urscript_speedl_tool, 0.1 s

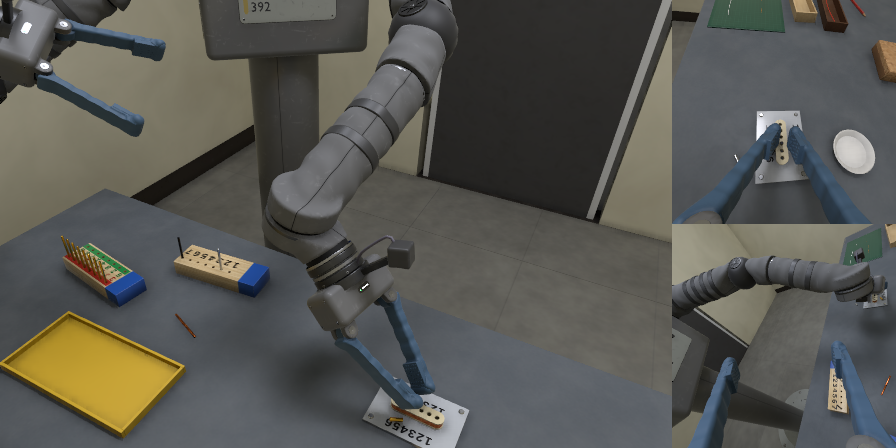R -250 234 654, 89 43 18, -1 40 -91, 124. L 97 503 380, 54 71 -45, -64 0 -77, 10. Camera 548, 1 57 82, 100 -1 0

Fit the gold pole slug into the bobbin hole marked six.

speedl(in_tool([0.000, 0.000, 0.000, 0.00, 0.00, 0.00]), a=5) # right
rq_move(0) # right
speedl(in_tool([0.008, 0.019, -0.005, -0.37, -0.49, 0.81]), a=5) # left
rq_move(195) # left
